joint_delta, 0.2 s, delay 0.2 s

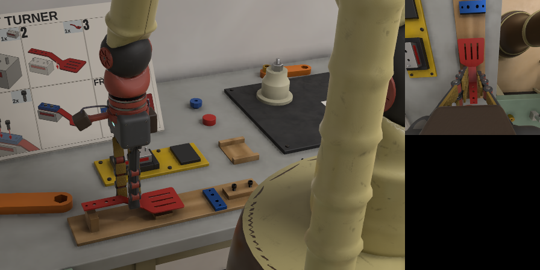R joints 3 30 38 94 0 17 109, 531 -25 880, -1 0 -100, -93 37 1, 21. Torso joints 376. Camera -262 595 1594, 61 -61 -51, -70 -72 3

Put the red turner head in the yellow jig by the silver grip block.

R535494475483500550465489
